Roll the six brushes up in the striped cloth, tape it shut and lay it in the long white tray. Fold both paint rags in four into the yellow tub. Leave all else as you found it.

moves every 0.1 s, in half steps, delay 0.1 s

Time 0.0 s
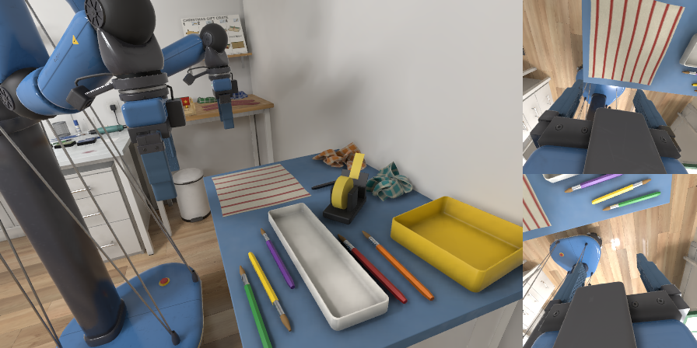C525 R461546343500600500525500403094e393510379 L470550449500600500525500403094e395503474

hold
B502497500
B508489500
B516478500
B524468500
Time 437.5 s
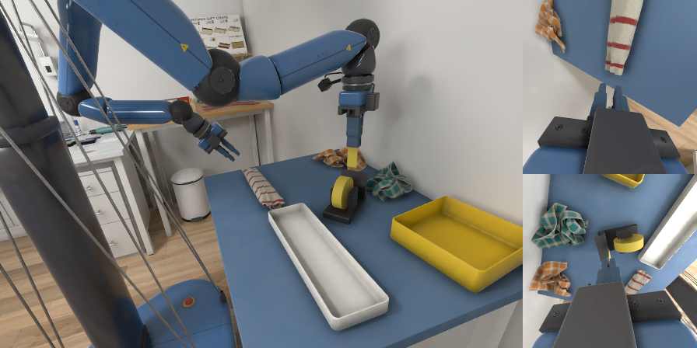C525 R553560403498600497440496420001e481511374 L471584466562577518426564479016e356522456

R477494507498476492500 L502492498499500506500
R471494508496472493500 L502490498498500509500
R473494508496472493500 L504488497498500509500
R475494509498470490500 L504490499498500509500
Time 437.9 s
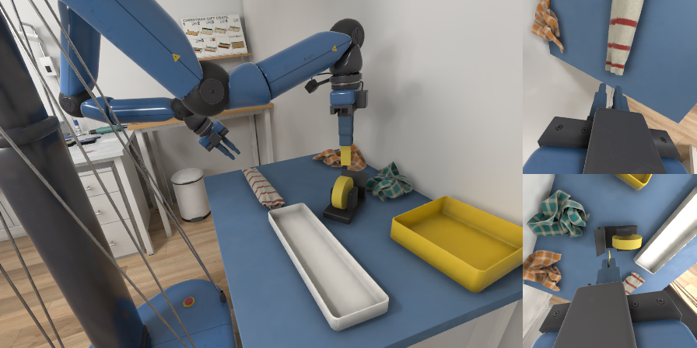C525 R548559404504600495455498411001e475515374 L471582466558580518424561478016e358523455

R473496509498470490500 L504492499498500509500
R475496507496472493500 L506490499497500507500
R475496509496472493500 L504490499497500507500
R473496509498470490500 L502492500498500509500
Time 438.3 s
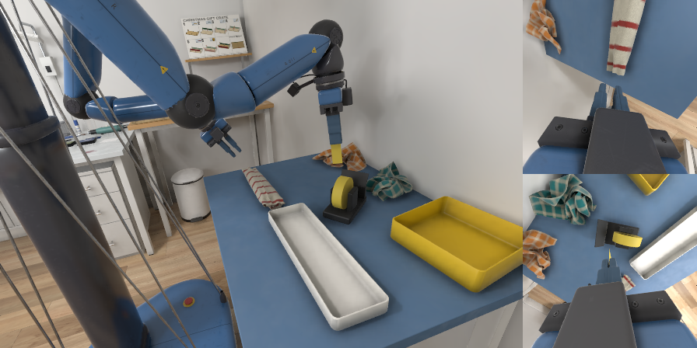C525 R542558406512599495476498403001e468520373 L472580465553583516420556477016e361525455

R473496509498470490500 L504492499498500509500
R475496509496470493500 L506492499498500509500
R475498509496472493500 L504492499498500509500
R475498509498472492500 L504492499497500507500
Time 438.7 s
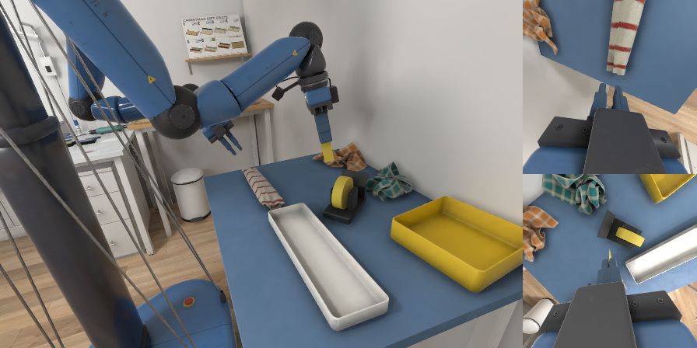C525 R537557408520598497499497400001e461524371 L473579465548587514417550476016e365526454

R475498509498472490500 L504494499497500507500
R475498509496470491500 L504496499498500509500
R475498509496470493500 L506494499498500509500
R476498511498472492500 L506496499498500509500
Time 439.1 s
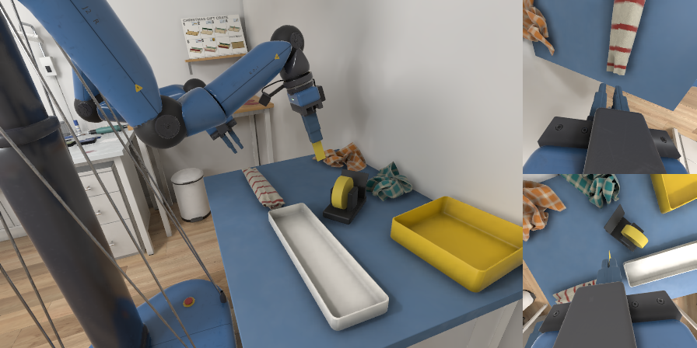C525 R531557410527596500521494402001e453527369 L474577465542590513414544475016e369528454

R476500511498472490500 L506496499498500509500
R476500511498470490500 L504496499498500509500
R476500511498470492500 L504496499497500507500
R476500511496472493500 L506498499497500507500
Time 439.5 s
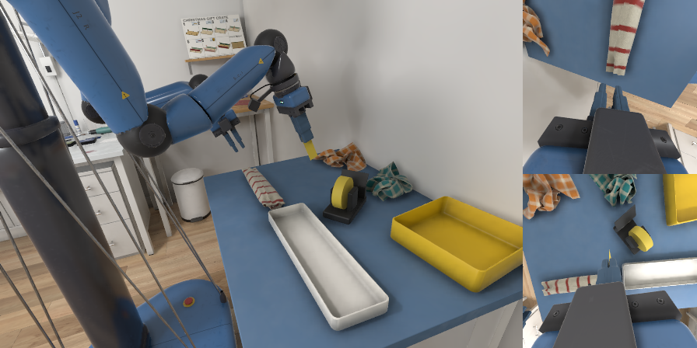C525 R526557413533594505542490410001e447529366 L475576465537592511411538474016e374529454

R478498511496472491500 L506500499500500508500
R477500509494472489500 L506498499500500508500
R477500509489474488500 L506498499497500507500
R477502509487476486500 L506500501497500507500
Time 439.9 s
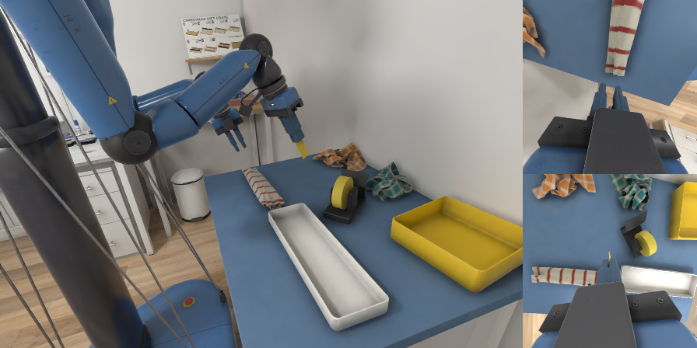C525 R520557415539592509559483421001e441531363 L477576464531594510409533474016e379531454

R477504509487476486500 L504500501498500509500
R477504509489476486500 L506500499498500509500
R478504511489476486500 L508500498497500507500
R478508511487476488500 L508500498497500507500
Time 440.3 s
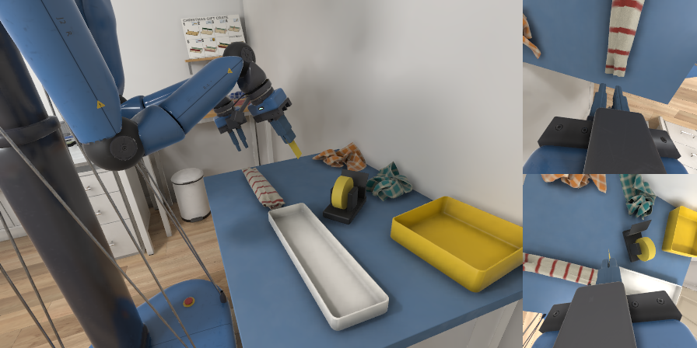C525 R515557417547588508570469436001e435532359 L478576465526596508407527473016e384532454

R478508511487474488500 L508498500499500506500
R477510509489474486500 L506498501499500506500
R477510509489476486500 L506498501498500509500
R476510511487476486500 L508500500498500509500
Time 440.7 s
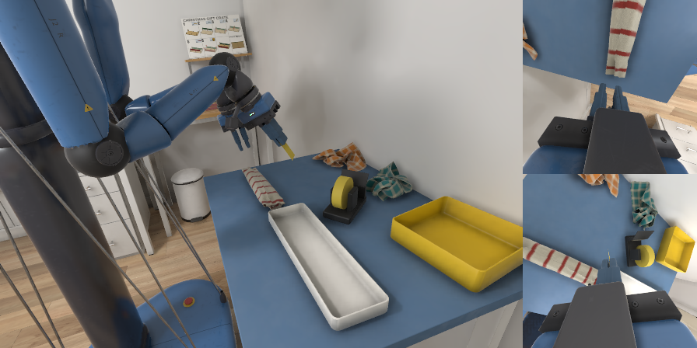C525 R510560419554584510577456454001e430533355 L480576465521598507406522473016e389532454

R478512511487476486500 L508500500497500507500
R478514511489476488500 L506500501497500507500
R478514511489474488500 L508500500497500507500
R480514510487474486500 L508500498500500508500
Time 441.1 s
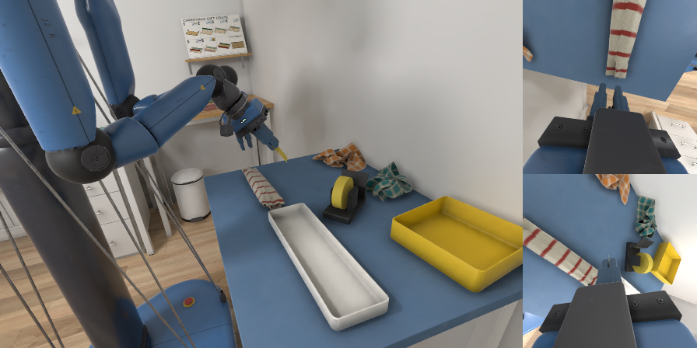C525 R505562422560579514579445473001e426533350 L482576465515599505405516472016e394533455

R480514510487476486500 L506498499500498508500
R480514512489476486500 L506498501497498507500
R480516510489476486500 L508500500497500507500
R480516510487476486500 L508500498497500507500
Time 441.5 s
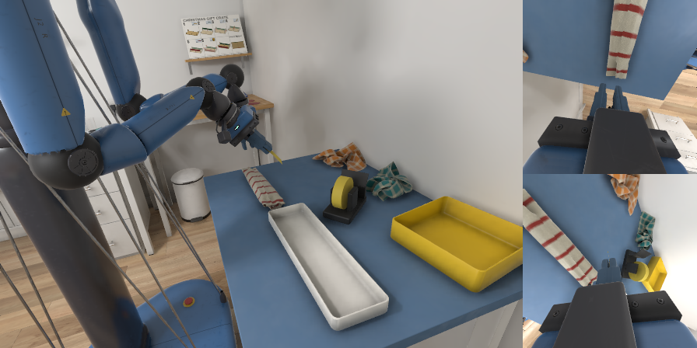C525 R501566424565573518575434494001e423533345 L483576465509600503405510471016e399533455

R482516510487476488500 L506500499497500507500
R482516510489474488500 L506498501497500507500
R482516510489474486500 L506500499498500509500
R484518509489478486500 L506500499500500508500
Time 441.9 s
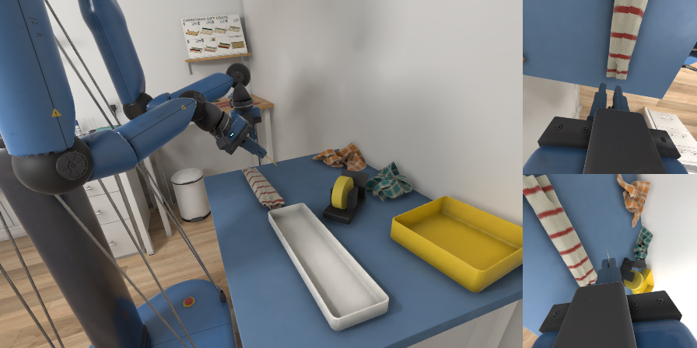C525 R496569426569568525567427514001e421532341 L485576465504600501404504471016e404533456

R484516511492482489500 L504498499499500506500
R484518509496488491500 L504500499497500507500
R485520507500496492500 L506500499497500507500
R487522507505500493500 L504502499499500506500
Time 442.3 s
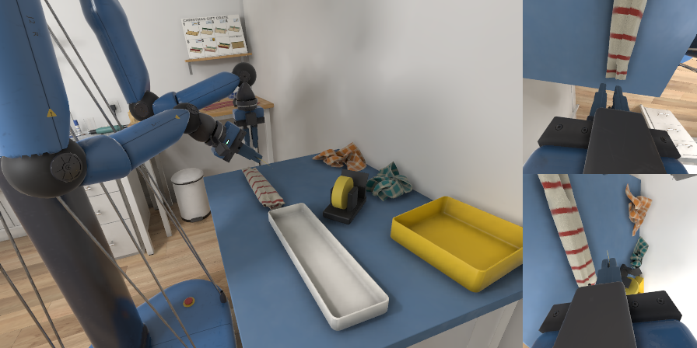C525 R493573428571564529559423525001e421532338 L486576464498600500404498471016e408532456

R487524507504500491500 L504502497499500506500
R489526506502500491500 L504502497497500505500
R489526506503500493500 L504502499497500505500
R489528506503500493500 L504504499499500506500
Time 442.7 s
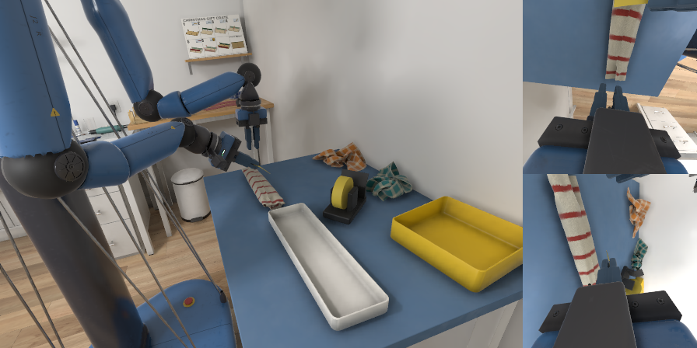C525 R490579430575558531554419523001e422532337 L487577464494600498404493471016e412532457

R489528506503500493500 L504504497499500506500
R495516503503500495500
R498504500
L500498500
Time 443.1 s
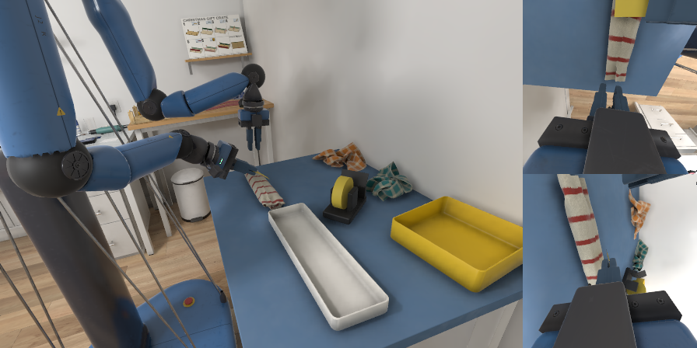C525 R489584431578554532550416521001e423532337 L487578464490599498405490471016e415532457

hold
hold
hold
R502506500
R504512501
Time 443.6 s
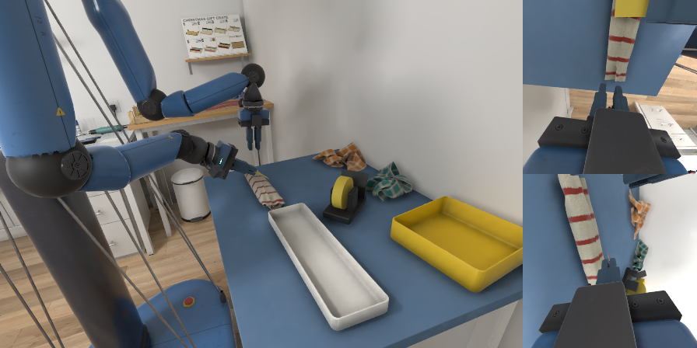C525 R488584431578555532550416521001e423532337 L487578464490600498405490472016e415532457

R505514503
R502512502
R500512500
R500510500
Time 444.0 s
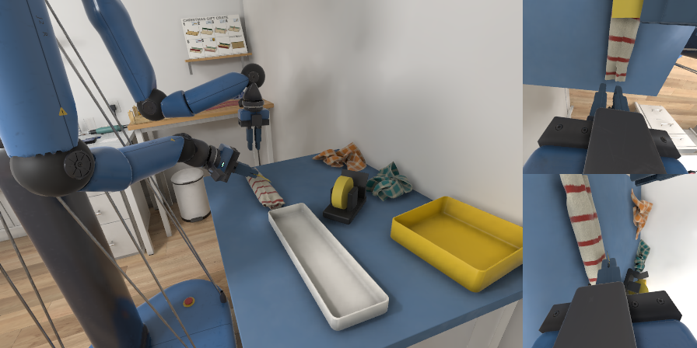C525 R489586431578554532550416521001e423532339 L487578464490600498405490472016e415532457

R498508500
R496508499
R496506499
R496506499
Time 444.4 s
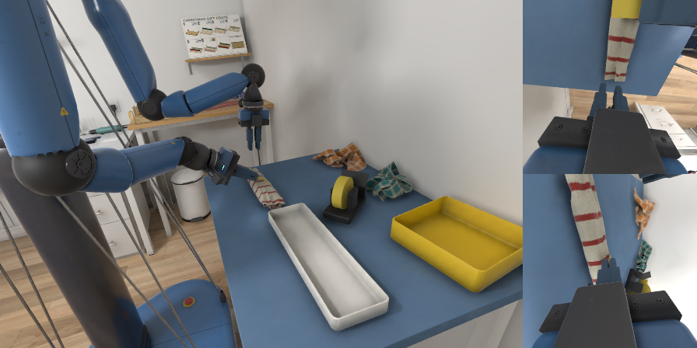C525 R489589431578555532550416521001e423532339 L487578464490600498405490472016e415532457

R496506499
R496508499
R496508499
R496508499
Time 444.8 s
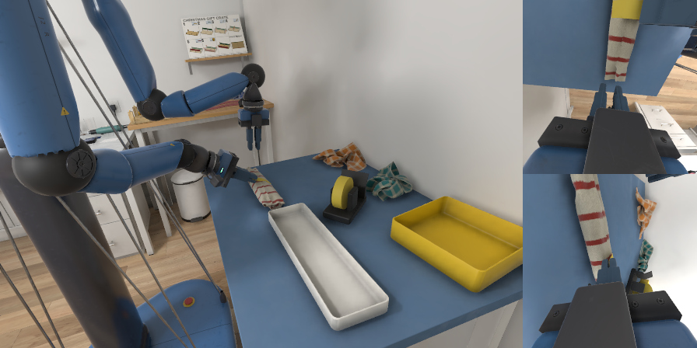C525 R488590431578555532550416521001e423532339 L487578464490600498405490472016e415532457

R498508498
R498506500
R498504500
hold
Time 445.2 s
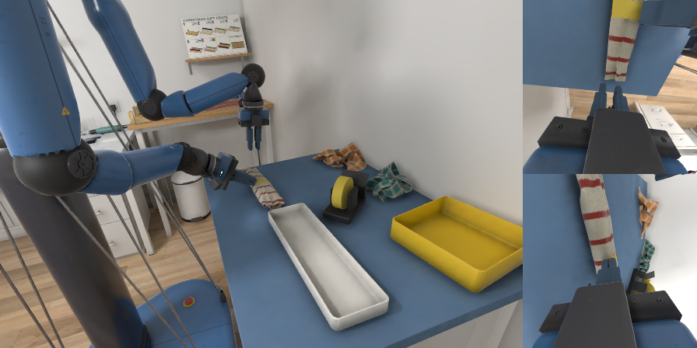C525 R487592431578555532550416521001e423532339 L487578464490600498405490472016e415532457

hold
hold
L508502470
L516506440498498502500
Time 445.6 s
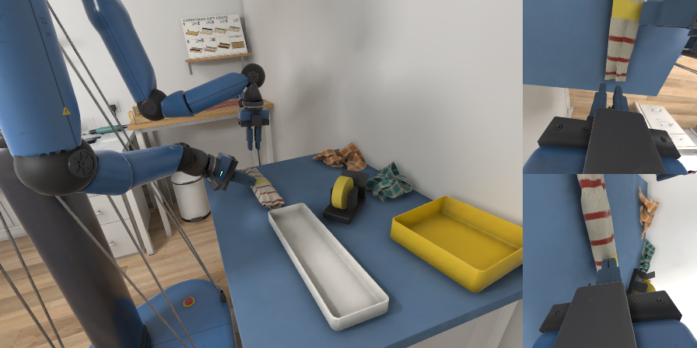C525 R487592431578555532550416521001e423532339 L487578464490600498405490472016e415532457

L519506433499496504500
L518508437498496502500
L513510444498496502500
L510510451498496502500
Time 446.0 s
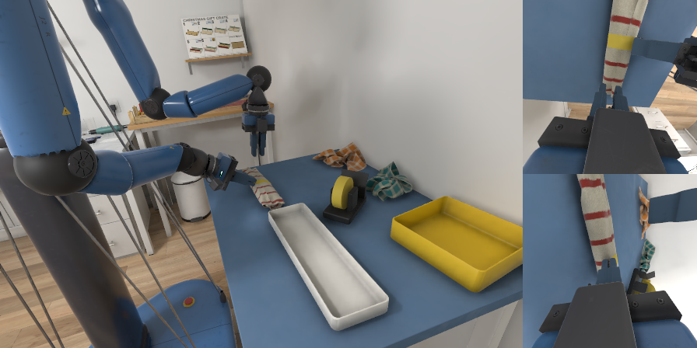C525 R487592431578555532550416521001e423532339 L491579450488599497406488469016e419531455

L510510457
L509512463498498500500
L506514470500496500500
L504516471
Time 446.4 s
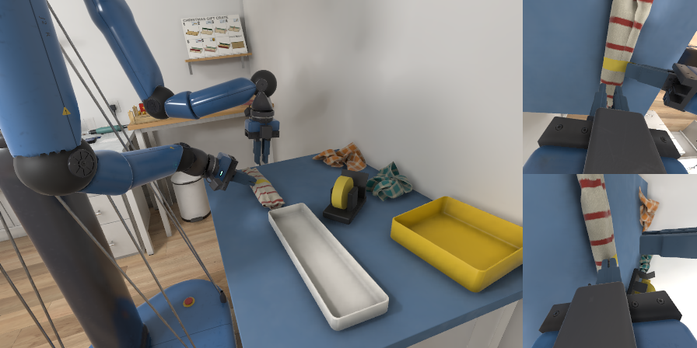C525 R487592431578555532550416521001e423532339 L494582440487599496406487467016e422530452

L503520473
L501520477
L501518484498498500500
L500518490
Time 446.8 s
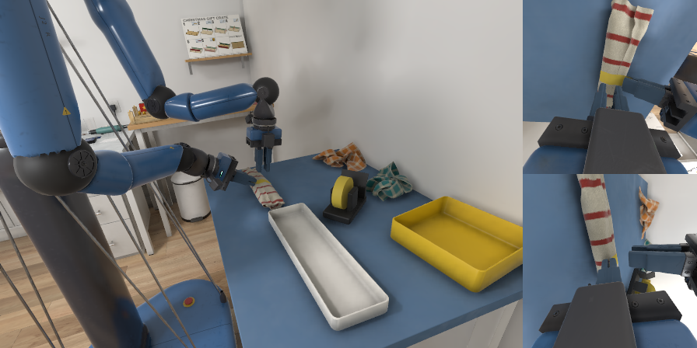C525 R487592431578555532550416521001e423532339 L494586434487599496407487466016e423530451

L499516494
L498514498
L498512500
L498512500
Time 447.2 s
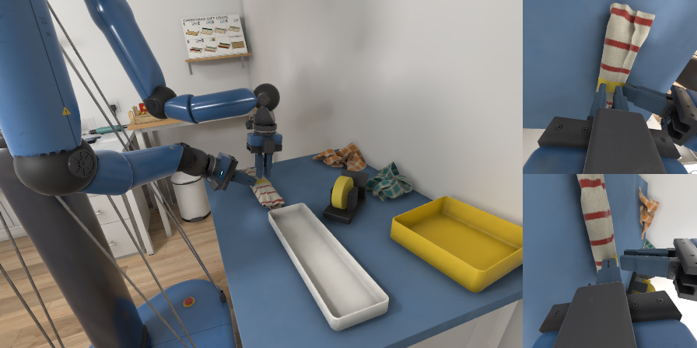C525 R487592431578555532550416521001e423532339 L494590433487599496407486466016e423529451

L498512500
L498510500
hold
hold
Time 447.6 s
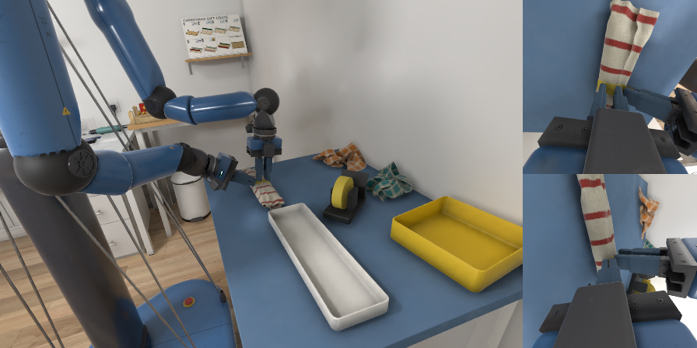C525 R487592431578555532550416521001e423532339 L494593433487599495407486466016e423530451

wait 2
L500500500
L500502500
L500504500
L500504500
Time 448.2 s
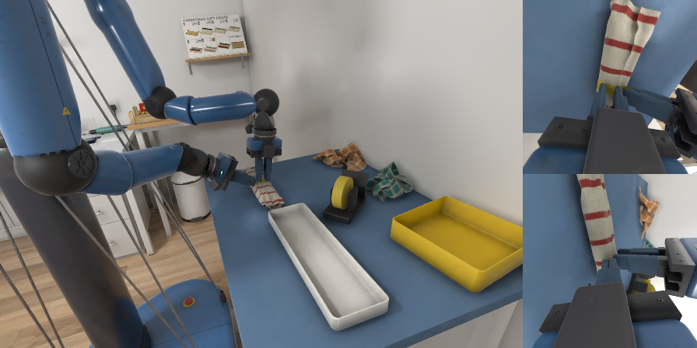C525 R487592431578555532550416521001e423532339 L494593433487599496407486466016e423530451

L500504498
L498504498500500500497
L498504500500500500509
L498506500
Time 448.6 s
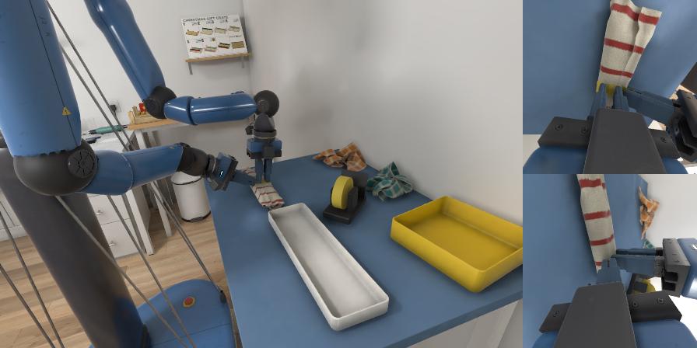C525 R487592431578555532550416521001e423532339 L494594433487599496407486466016e423530451

L500506500
hold
L500504500
hold
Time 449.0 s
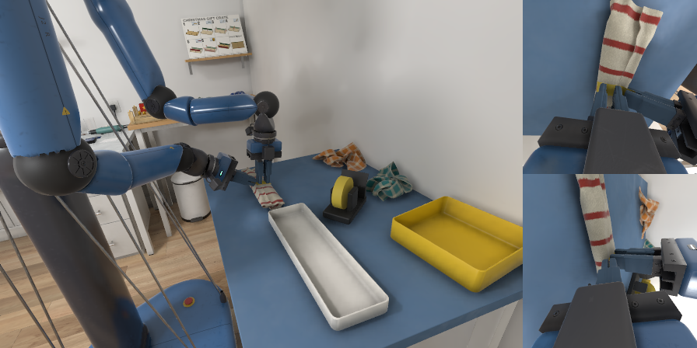C525 R487592431578555532550416521001e423532339 L494595433487599495407486466015e423530451

L498504500
hold
hold
hold
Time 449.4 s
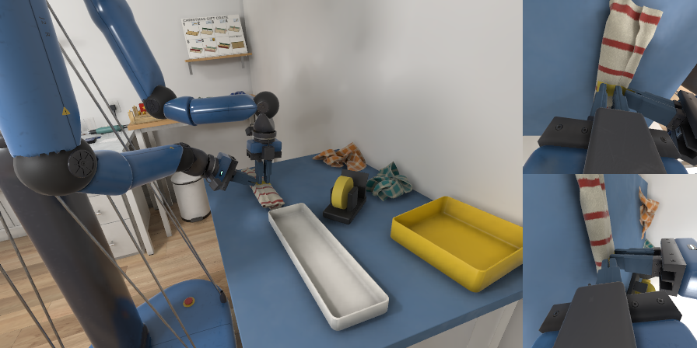C525 R487592431578555532550416521001e423532339 L493595433487599495407486466015e423530451

L500504500
L500506500
hold
hold
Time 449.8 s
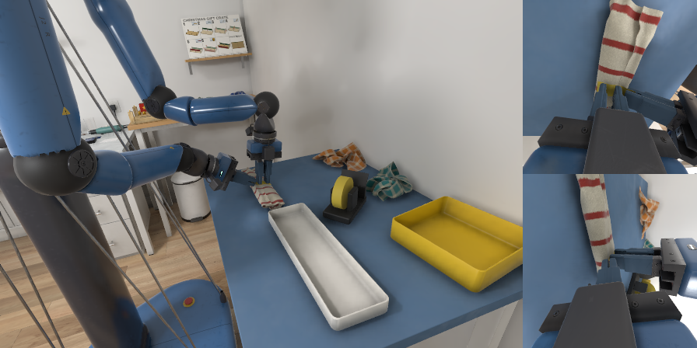C525 R487592431578555532550416521001e423532339 L494595433487599495407486466015e423530451

hold
hold
R500500500500500500510
R500500500500500500505
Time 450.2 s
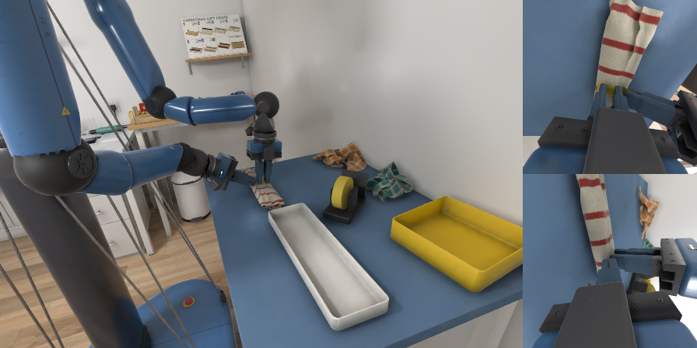C525 R487592431578555532550416521001e423532339 L494595433487599495407486466015e423530451

R500500500500500500506
hold
R500498500500500500503
hold
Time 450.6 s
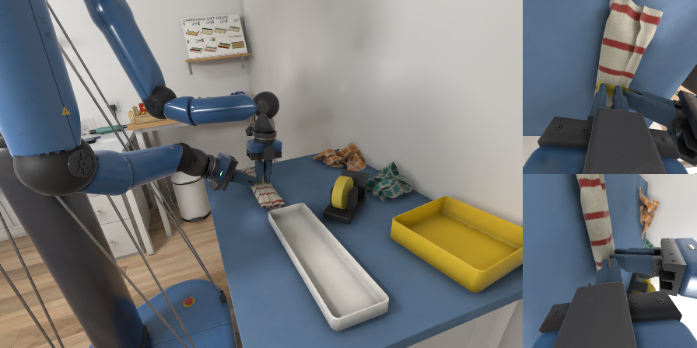C525 R487592431578555532551416521003e423532339 L494595433487599495407486466015e423530451

R500500500500500500506
hold
hold
hold
R500500500500500500503
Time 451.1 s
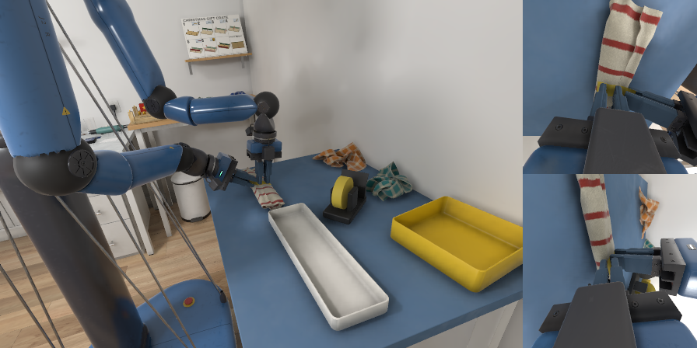C525 R487592431578555532550416521008e423532339 L494595433487599495407486466015e423530450

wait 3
R500500498
hold
R500500500500500500503
R500500500500500500503
R500500500500500500503
R500500500500500500503
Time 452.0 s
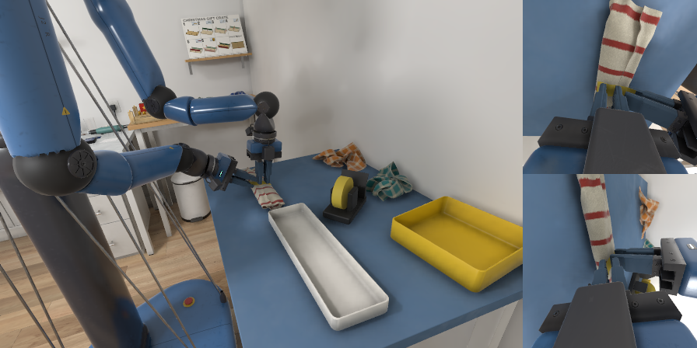C525 R487592430578554532550416521011e423532339 L494595433487599495407486466015e423530450

R500500500500500500503
hold
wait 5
R498500498498496500500
R496500499498494502500
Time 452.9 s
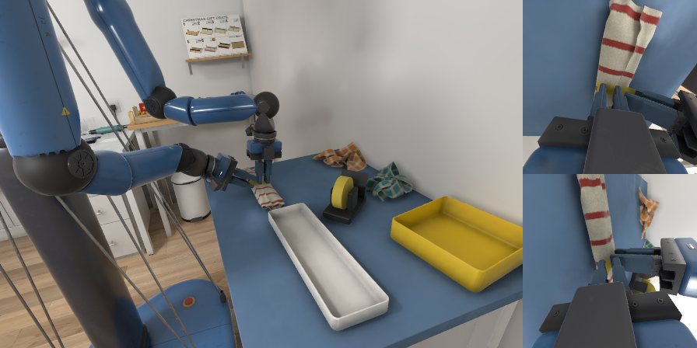C525 R487592430578554532550416521014e423532339 L494595433487599495407486466015e423530451

R495500497498494502500
R495502497500494502500
R495502497500494502500
R495502497498494502500
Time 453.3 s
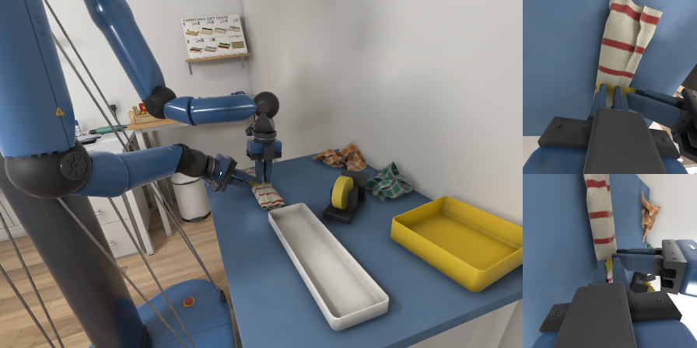C525 R486593430575556535550417524014e423532337 L494595433487599495407486466015e423530451

R495504497498494502500
R493504495499494504500
R493504495497492505500
R493502495497492505500
